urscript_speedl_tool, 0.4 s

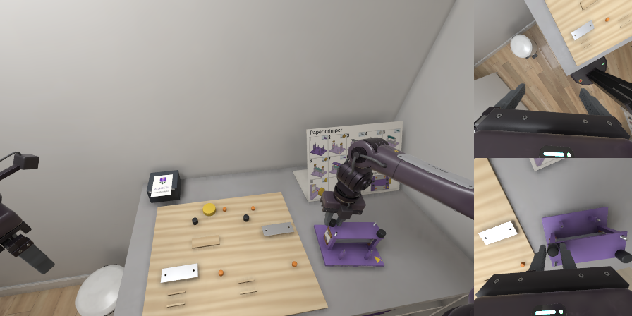R 313 624 425, 0 100 0, 100 0 -9, 28. L -385 387 203, 0 100 0, 89 0 -45, 110. Base. Camera 739, 0 64 77, 100 0 0

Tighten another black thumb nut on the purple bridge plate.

speedl(in_tool([0.001, 0.000, 0.000, 0.01, 0.00, -2.23]), a=5) # right
rq_move(191) # right
speedl(in_tool([0.000, 0.000, 0.000, 0.00, 0.00, 0.00]), a=5) # left
rq_move(0) # left
set_base([0.000, 0.000, 0.000])
